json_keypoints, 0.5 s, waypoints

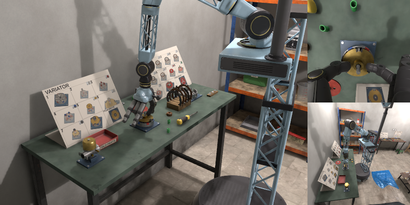R 554 220 53, 2 3 -100, 25 97 3, 38, tips 0 -33 158, 30 121 161, 0 29 160, -30 124 157. Camera -128 1570 832, 38 -82 -42, -91 -42 0
{"arm": {"points": [551.5, 216.5, 173.4, 546.2, 191.8, 52.5, 560.9, 248.1, 54.4], "thumb": [0.0, -32.5, 157.8], "index": [30.3, 120.7, 160.5], "middle": [0.0, 29.0, 159.6], "ring": [-30.3, 124.0, 157.4]}}

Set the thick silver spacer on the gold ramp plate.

{"arm": {"points": [572.9, 179.7, 225.1, 569.9, 156.7, 103.9, 585.5, 211.9, 106.6], "thumb": [0.0, -32.4, 158.4], "index": [30.3, 124.2, 157.1], "middle": [0.0, 28.9, 159.7], "ring": [-30.3, 124.3, 157.1]}}
